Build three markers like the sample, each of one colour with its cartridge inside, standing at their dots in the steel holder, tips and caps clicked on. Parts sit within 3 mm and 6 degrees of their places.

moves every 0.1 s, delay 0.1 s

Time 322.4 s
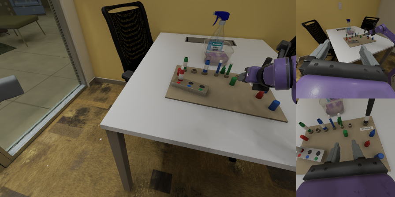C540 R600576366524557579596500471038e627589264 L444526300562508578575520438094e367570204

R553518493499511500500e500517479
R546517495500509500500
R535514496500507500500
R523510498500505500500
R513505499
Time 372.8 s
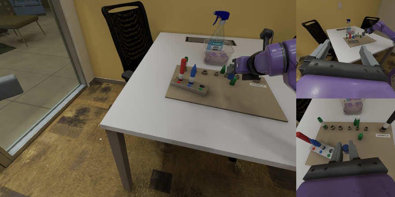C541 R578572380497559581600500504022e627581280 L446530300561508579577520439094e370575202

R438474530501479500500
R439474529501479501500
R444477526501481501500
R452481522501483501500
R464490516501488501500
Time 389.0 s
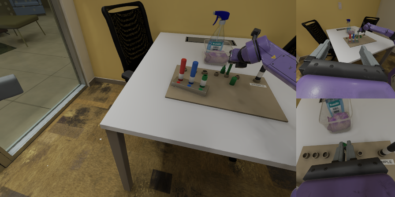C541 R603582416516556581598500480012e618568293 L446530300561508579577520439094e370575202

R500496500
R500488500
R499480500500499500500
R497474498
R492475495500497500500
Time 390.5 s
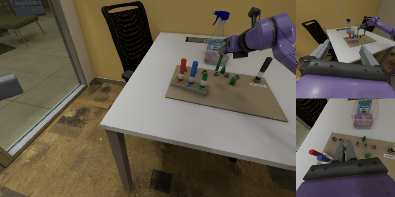C541 R575562396490556582599500512011e621568287 L446530300561508579577520439094e370575203

R458485471500486500500
R469494478500489500500
R480503486
R489508492
R495508497500498500500
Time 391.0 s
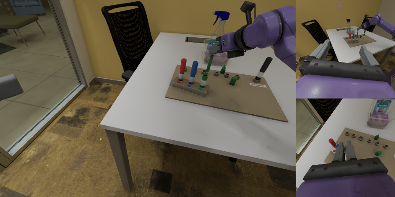C540 R561554383478556580596500526011e620563282 L444525300562508578575520438094e367570204

hold
hold
hold
hold
R500503500
R500508499
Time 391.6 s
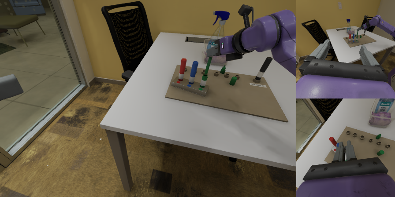C541 R560560386476556579596500529011e622568286 L446530300561508579577520439094e370575202

R500513499
R500517499
R500524500
R500531500
R500538500
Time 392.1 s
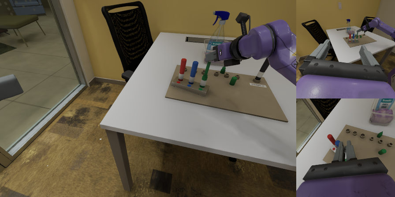C541 R560566385476556579596500529011e623571285 L446530300561508579577520439094e370575203

R500540500
R500534500
R500527500
R500516500
hold
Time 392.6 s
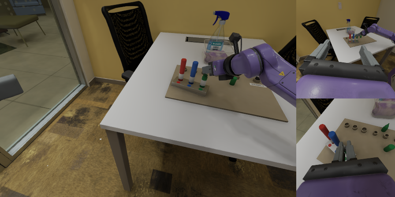C541 R560580386476556579596500529011e625578282 L446530300561508579577520439094e370575202

hold
hold
hold
R500500500499500500526
hold
hold
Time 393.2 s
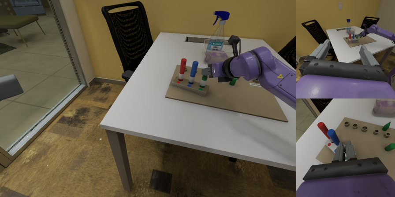C540 R560576383478556580596500527038e623573278 L444525300562508578575520438094e367570204

hold
R500495500
R501487500500501500500
R505481504501503500500
R510480508501507500500
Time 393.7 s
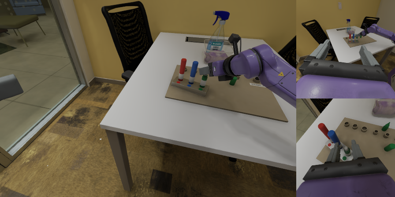C541 R560578386477556579596500529037e625577283 L446530300561508579577520439094e370575202

R517485515501512500500
R523493520500517500500
R529501524500521500500
R533506527501523500500
R536508528501525500500
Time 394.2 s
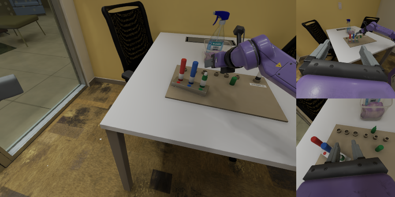C541 R569575393494556583600500507037e623571286 L446530300561508579577520439094e370575203

R537508529501525500500e489488516
R535508528501525500500
R534509527501523500500
R534512528501522500500
R535515530501521500500
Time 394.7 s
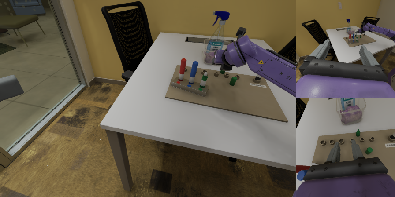C540 R582574400520555581597500476037e617563287 L444526300562508578576520438094e367570204

R535518533501520500500
R536521535501519499500
R532521532501516499500
R526518526500513499500
R517512518500509500500
